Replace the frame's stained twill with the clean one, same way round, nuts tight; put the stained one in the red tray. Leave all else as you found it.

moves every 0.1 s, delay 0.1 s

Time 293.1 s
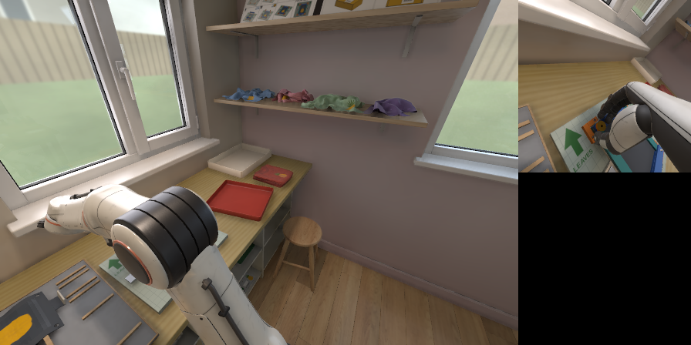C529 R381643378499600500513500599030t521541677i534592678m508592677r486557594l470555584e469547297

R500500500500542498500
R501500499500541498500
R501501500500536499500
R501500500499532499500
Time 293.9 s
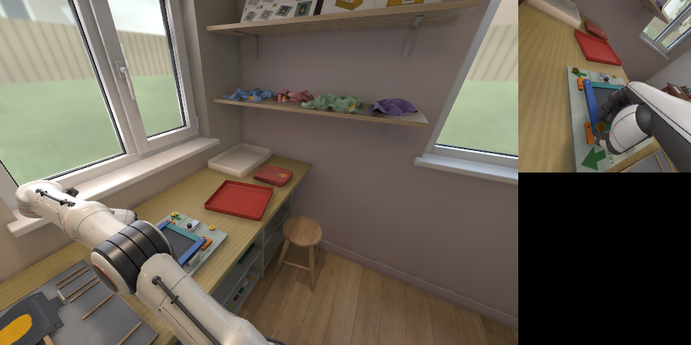C529 R381643378500600500594500535030t521541677i534592678m508592677r486557594l470555584e442576312

hold
hold
hold
Rt500504500i500497500m501497500
Rt500505500i500491500m501492500
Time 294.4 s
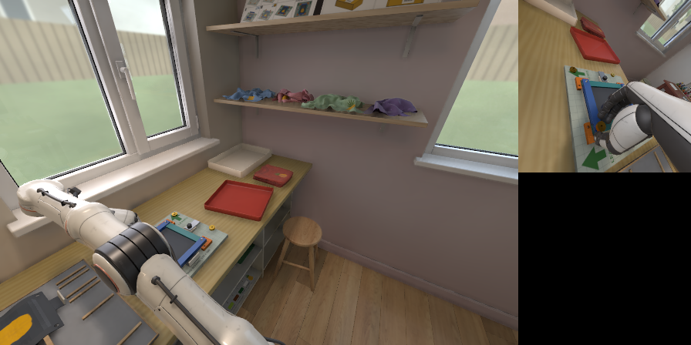C529 R381643378500600500594500534030t521541677i534592678m508592677r486557594l470555584e442577312

R501499500i500496500m500491500
Rt500499500i499495500m500496500
Rt500502499i499500500m500501500
Rt501508498i499497499m500499499r500500498l501500498
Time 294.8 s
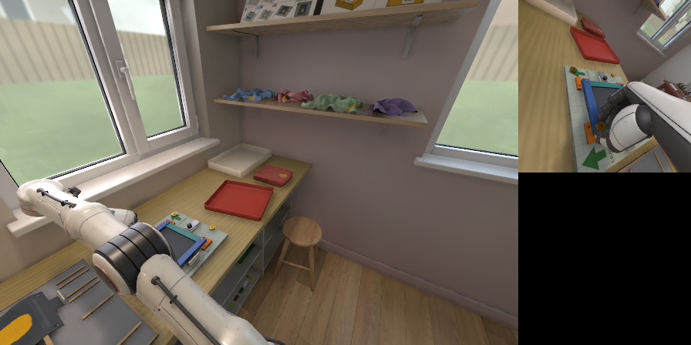C529 R381643378500600500594500534021t521543677i534586678m509585678r486557594l470555584e442577312

Rt502514496i499495498m499496498r500500496l501501496
Rt501509498i500496499m500497499r500500496
Rr500500496l501501496
Rt501509498i499495499m500497499r500500496l501501497
R502499500500496500500t501510497m500496498r500500496l501501497
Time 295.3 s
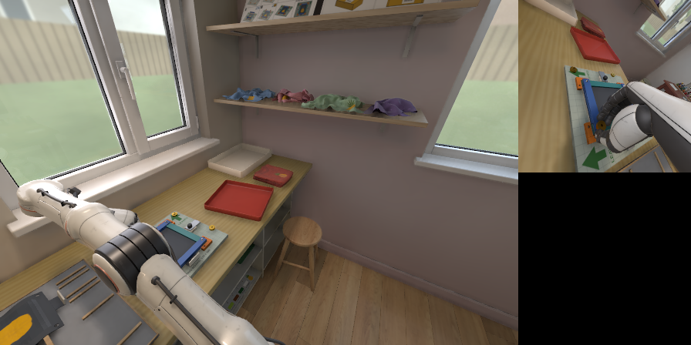C529 R381643378500600500594500534018t521546676i534585678m509585677r486557590l470556580e442577312

R502499500500485500500r500501496l500501497
R501499500500475500500t501512497i499494498m500495498r500501496l500501497
R501498499500470501500t500514497i499493498r499501496l500501497
R501498499500466501500t500516496i499492497m499494498r499501496l500501497
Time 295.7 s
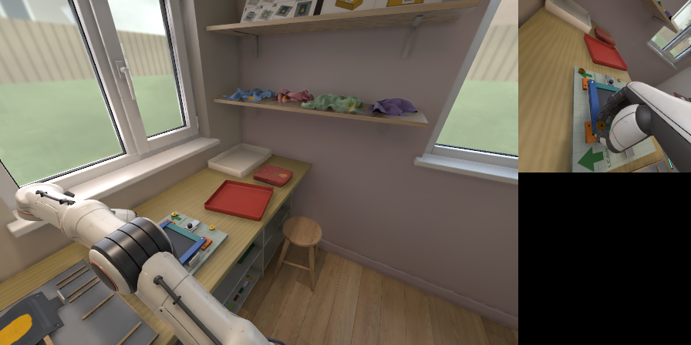C529 R381643378501600499585500553017t522546676i533585678m509584677r486558585l470558576e446569309

R501499499501461501500
R501499499501458501500i498491497r500502498l500501498
R501498499500457501500
R501499499500456501500
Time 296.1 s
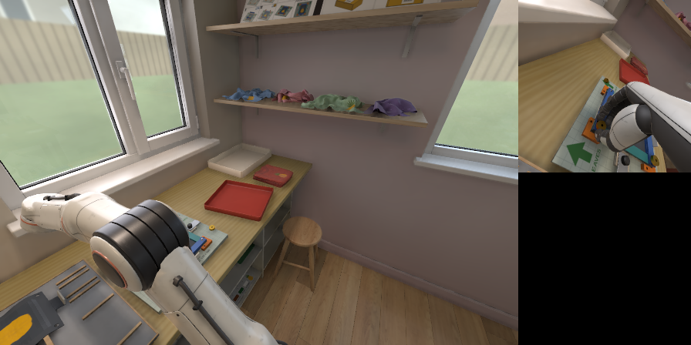C529 R381643378501600500535500594016t521547676i533585678m508584677r486559580l469559573e464550299

R501499499500455502500r499502499
R501498499500454502500
R502499499500462502500
R502499499500472502500
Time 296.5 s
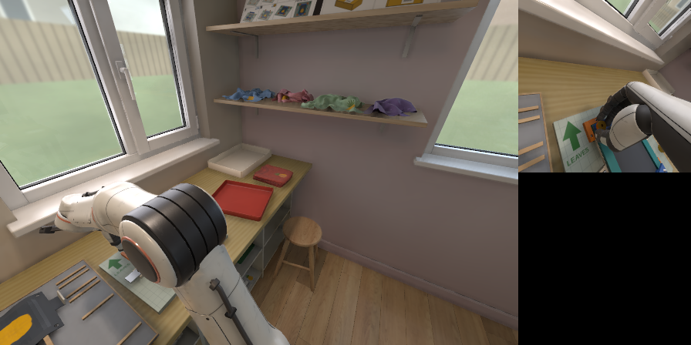C529 R380643378502600500469501595016t521547676i533585678m508584677r485561580l469560572e477543296

R501499500500477502500
R501499500500478502500
R502498500500478501500
R502499501500479501500
